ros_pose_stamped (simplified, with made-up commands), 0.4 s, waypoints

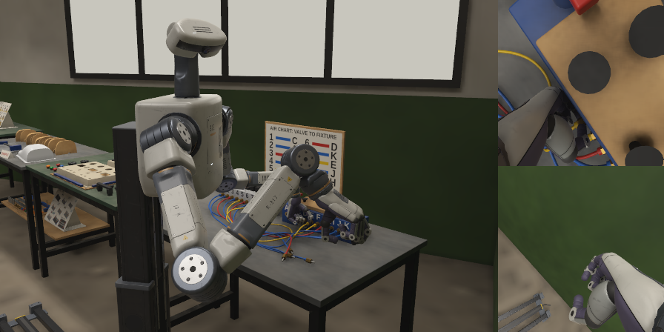R 499 -257 317, 0 0 -100, 100 0 0, 16, tips 17 25 106, 17 69 108, 6 44 74, -10 41 66, -22 40 60. L 367 627 35, 71 -37 -60, 51 -31 80, 1, tips 17 -34 106, 19 -57 109, 7 -44 67, -10 -41 59, -21 -40 54. Base. Camera 479 -1259 728, -19 96 -22, 98 20 0
right_pose: {position: {x: 0.4994, y: -0.2567, z: 0.3169}, orientation: {x: 0.708, y: 0.706, z: -0.001, w: 0.001}}
right_gripper: {position: 0.0159}
right_thumb: {thumb_x: 0.0168, thumb_y: 0.0254, thumb_z: 0.1064}
right_index: {index_x: 0.0174, index_y: 0.0687, index_z: 0.1080}
right_middle: {middle_x: 0.0059, middle_y: 0.0437, middle_z: 0.0744}
right_ring: {ring_x: -0.0098, ring_y: 0.0406, ring_z: 0.0660}
right_little: {little_x: -0.0217, little_y: 0.0395, little_z: 0.0596}
left_pose: {position: {x: 0.3668, y: 0.6272, z: 0.0353}, orientation: {x: 0.774, y: 0.448, z: 0.240, w: 0.378}}
left_gripper: {position: 0.0015}
left_thumb: {thumb_x: 0.0174, thumb_y: -0.0341, thumb_z: 0.1061}
left_index: {index_x: 0.0186, index_y: -0.0573, index_z: 0.1086}
left_middle: {middle_x: 0.0065, middle_y: -0.0439, middle_z: 0.0674}
left_ring: {ring_x: -0.0098, ring_y: -0.0406, ring_z: 0.0593}
left_little: {little_x: -0.0211, little_y: -0.0400, little_z: 0.0537}
base: {forward: 0.0000, left: 0.0000, turn_left: 0.000}

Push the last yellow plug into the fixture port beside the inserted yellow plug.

right_pose: {position: {x: 0.4997, y: -0.2565, z: 0.3169}, orientation: {x: 0.708, y: 0.706, z: -0.001, w: 0.001}}
right_gripper: {position: 0.0161}
right_thumb: {thumb_x: 0.0169, thumb_y: 0.0246, thumb_z: 0.1064}
right_index: {index_x: 0.0166, index_y: 0.0687, index_z: 0.1080}
right_middle: {middle_x: 0.0059, middle_y: 0.0438, middle_z: 0.0745}
right_ring: {ring_x: -0.0099, ring_y: 0.0406, ring_z: 0.0655}
right_little: {little_x: -0.0216, little_y: 0.0395, little_z: 0.0596}
left_pose: {position: {x: 0.3695, y: 0.6307, z: 0.0352}, orientation: {x: 0.766, y: 0.461, z: 0.231, w: 0.383}}
left_gripper: {position: 0.0000}
left_thumb: {thumb_x: 0.0214, thumb_y: -0.0581, thumb_z: 0.0891}
left_index: {index_x: 0.0246, index_y: -0.0311, index_z: 0.0863}
left_middle: {middle_x: 0.0066, middle_y: -0.0439, middle_z: 0.0630}
left_ring: {ring_x: -0.0097, ring_y: -0.0422, ring_z: 0.0560}
left_little: {little_x: -0.0211, little_y: -0.0410, little_z: 0.0517}
base: {forward: -0.0001, left: 0.0000, turn_left: 0.000}
